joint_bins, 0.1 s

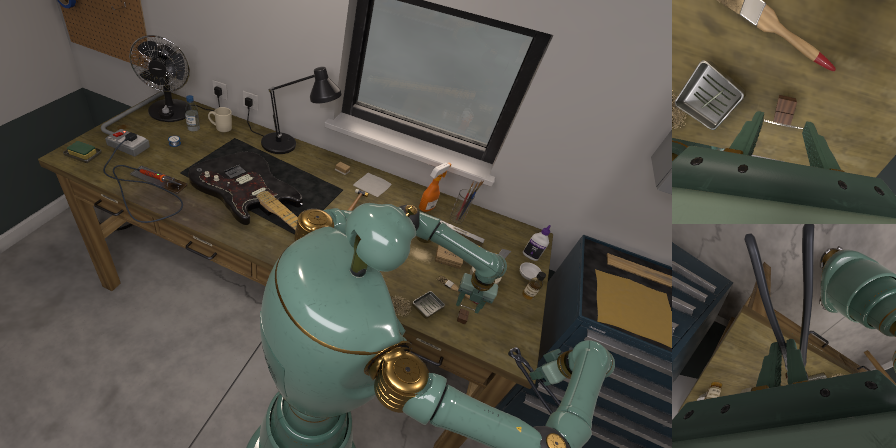R joints 93 54 -87 82 136 -100 146, 526 -304 145, -1 32 -95, -100 -3 1, 9. L joints 91 2 -95 60 119 -100 132, 541 -7 72, 0 0 -100, 68 -73 0, 54. Torso joints 367. Base. Camera -355 -533 1225, 38 61 -69, 90 -42 12

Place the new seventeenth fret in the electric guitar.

128 128 128 128 128 128 128 1 135 129 130 130 136 121 132 118 128 128 128 128
